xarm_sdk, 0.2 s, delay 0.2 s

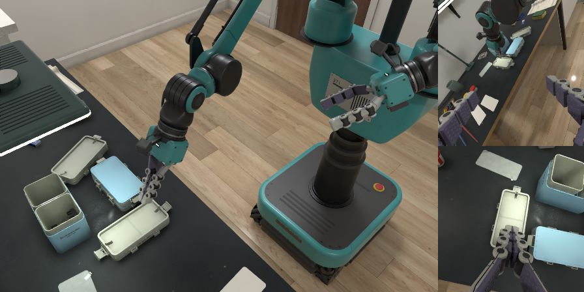R 831 -61 99, 52 2 -86, 4 -100 0, 0. L 484 134 270, 70 -52 -50, -71 -61 -35, 116. Camera 1043 426 757, -47 -53 -70, -75 66 0
right.set_servo_cartesian([830.7, -61.3, 99.0, -179.9, -31.2, 2.4])
right.set_gripper_position(0)
left.set_servo_cartesian([484.4, 133.8, 269.7, -145.0, -52.7, -78.1])
left.set_gripper_position(850)

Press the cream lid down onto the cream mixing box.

right.set_servo_cartesian([785.2, -63.3, 114.7, -179.9, -31.0, 2.5])
right.set_gripper_position(374)
left.set_servo_cartesian([484.3, 133.8, 269.7, -145.0, -52.6, -78.2])
